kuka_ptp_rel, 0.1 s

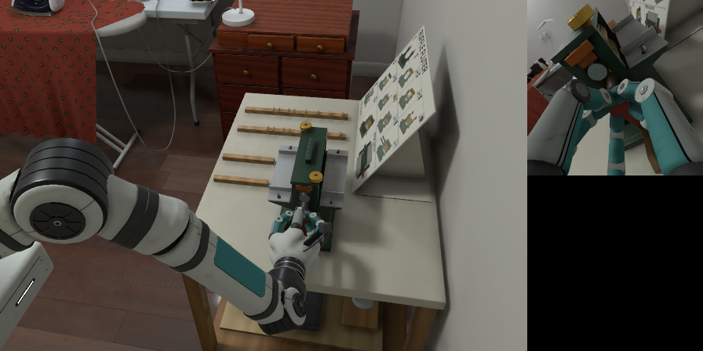R joints -19 59 89 102 72 31, 601 439 102, 0 99 -16, 1 -16 -99, 20, tips 0 -10 142, 8 -9 142, 14 17 146, -11 19 146, -11 -5 143. Torso joints 668. Base. Camera 692 -231 835, -18 72 -67, 98 20 -5

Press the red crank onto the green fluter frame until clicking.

PTP_REL {A1 -0.02, A2 0.03, A3 -0.06, A4 0.00, A5 -0.03, A6 0.03}
GRIP(4.5)
